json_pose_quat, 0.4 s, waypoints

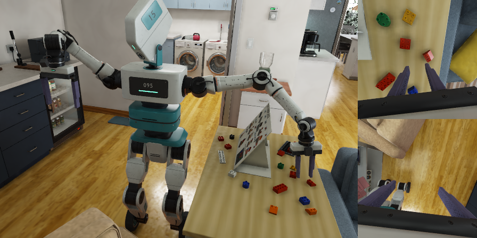R 407 -303 393, 0 0 -100, 0 -100 0, 128. L 178 801 65, 8 16 -98, -14 98 14, 46. Base. Camera 1327 421 812, -89 -20 -41, -23 97 3
{"right": {"position": [0.407, -0.303, 0.393], "rotation": [0.000, 1.000, -0.001, 0.000], "gripper": 0.128}, "left": {"position": [0.178, 0.801, 0.065], "rotation": [0.044, -0.065, 0.994, 0.075], "gripper": 0.046}, "base": [0.000, 0.000, 0.000]}

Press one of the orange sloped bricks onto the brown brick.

{"left": {"position": [0.326, 0.804, 0.066], "rotation": [0.143, -0.195, 0.969, 0.053]}}
